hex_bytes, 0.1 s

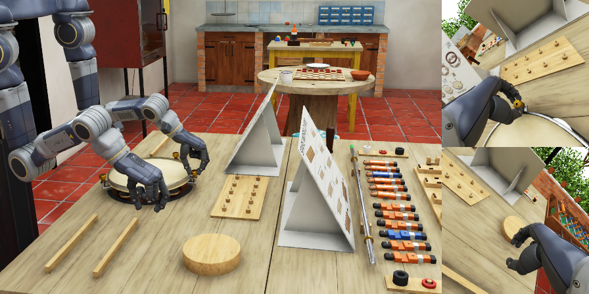R -182 522 1074, 0 100 0, 100 0 -9, 31, tips 15 24 125, 23 70 125, 6 70 125, -10 40 66, -21 39 60. L -92 584 1452, -1 100 0, -99 -1 -15, 14, tips 16 -33 124, 24 -61 126, 6 -62 125, -10 -40 61, -21 -40 56. Base. Camera 654, 0 33 94, 100 1 0

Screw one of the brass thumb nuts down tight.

800800800800800800AD38008008008008008008008008008008008008008008007FD7FA8008047F5A3FFFF8008008008008008008008008008008008007FB8007F0800800800
